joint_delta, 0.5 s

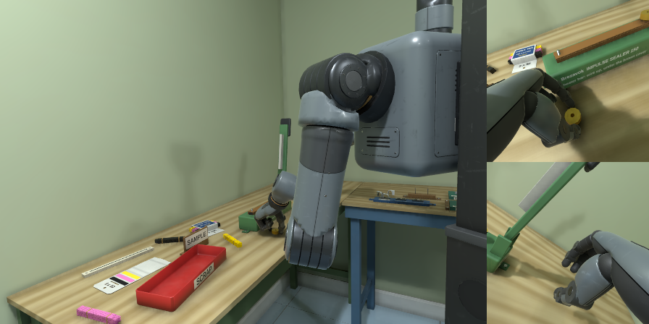R joints 40 35 -25 76 55 -43 -9, 775 -198 171, 30 18 -94, 81 46 35, 37, tips 17 20 124, 26 73 125, 6 74 124, -13 40 67. L joints -2 13 -30 106 -16 -68 80, 539 133 17, 16 -33 -93, -80 -60 7, 17, tips 16 -23 123, 25 -68 125, 6 -44 66, -13 -41 59. Torso joints 663. Camera -396 584 392, 93 -35 -13, -36 -93 -5

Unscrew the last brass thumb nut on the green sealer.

R501500500499501500499501t500500500i500500500m500500500r500500500 L534494508542520428478501t501500500i500499500m500500509r500502507
